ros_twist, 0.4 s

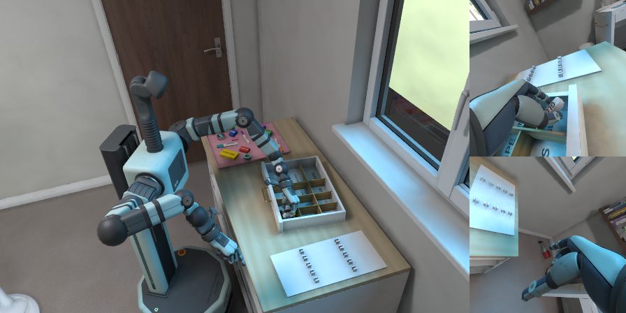R 441 -332 992, 1 0 -100, 97 -25 1, 61, tips 13 -11 103, 12 90 104, 5 37 62, -8 34 55. L 574 78 807, -15 -40 -90, -84 54 -10, 10, tips 14 -23 105, 13 -54 105, 5 -38 54, -8 -36 48. Base. Camera 742 -1071 2025, -25 76 -60, 96 25 -9

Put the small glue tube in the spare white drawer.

right_twist: {linear: {x: 0.000, y: 0.000, z: 0.000}, angular: {x: 0.00, y: 0.00, z: 0.00}}
right_gripper: {position: 0.061}
right_thumb: {thumb_x: 0.000, thumb_y: 0.000, thumb_z: 0.000}
right_index: {index_x: 0.000, index_y: 0.000, index_z: 0.000}
right_middle: {middle_x: 0.000, middle_y: 0.000, middle_z: 0.000}
right_ring: {ring_x: 0.000, ring_y: 0.000, ring_z: 0.000}
left_twist: {linear: {x: 0.002, y: 0.000, z: -0.043}, angular: {x: 0.00, y: 0.00, z: 0.00}}
left_gripper: {position: 0.000}
left_thumb: {thumb_x: -0.001, thumb_y: 0.009, thumb_z: 0.002}
left_index: {index_x: -0.001, index_y: -0.008, index_z: 0.003}
left_middle: {middle_x: 0.000, middle_y: 0.000, middle_z: 0.000}
left_ring: {ring_x: 0.000, ring_y: 0.000, ring_z: 0.000}
cmd_vel: {linear: {x: 0.000, y: 0.000}, angular: {z: 0.000}}
